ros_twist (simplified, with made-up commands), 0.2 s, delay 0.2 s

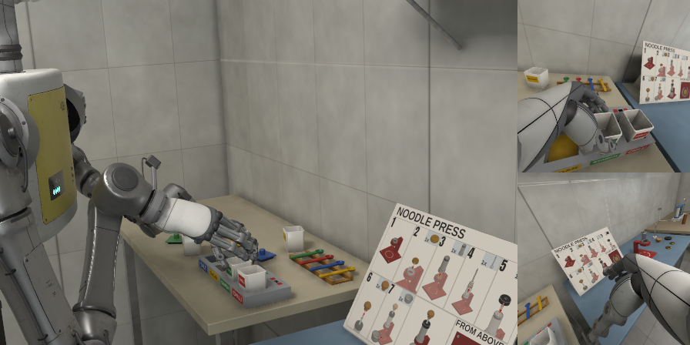R 405 73 222, 41 59 -69, 82 -57 0, 104, tips 9 -10 133, 25 112 135, 6 113 135, -11 113 131. L 426 365 73, 28 -65 -70, -92 -40 0, 53, tips 13 -14 134, 25 -83 136, 7 -83 135, -11 -83 131. Base. Camera 464 -1138 612, 1 98 -21, 100 -3 -6

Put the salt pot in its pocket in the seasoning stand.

right_twist: {linear: {x: 0.000, y: 0.000, z: 0.000}, angular: {x: 0.00, y: 0.00, z: 0.00}}
right_gripper: {position: 0.104}
right_thumb: {thumb_x: 0.000, thumb_y: 0.000, thumb_z: 0.000}
right_index: {index_x: 0.000, index_y: 0.000, index_z: 0.000}
right_middle: {middle_x: 0.000, middle_y: 0.000, middle_z: 0.000}
right_ring: {ring_x: 0.000, ring_y: 0.000, ring_z: 0.000}
left_twist: {linear: {x: -0.024, y: 0.001, z: 0.134}, angular: {x: 0.00, y: 0.00, z: 0.00}}
left_gripper: {position: 0.065}
left_thumb: {thumb_x: 0.002, thumb_y: -0.009, thumb_z: 0.000}
left_index: {index_x: 0.000, index_y: 0.000, index_z: 0.000}
left_middle: {middle_x: 0.000, middle_y: 0.000, middle_z: 0.000}
left_ring: {ring_x: 0.000, ring_y: 0.000, ring_z: 0.000}
cmd_vel: {linear: {x: 0.000, y: 0.000}, angular: {z: 0.00}}
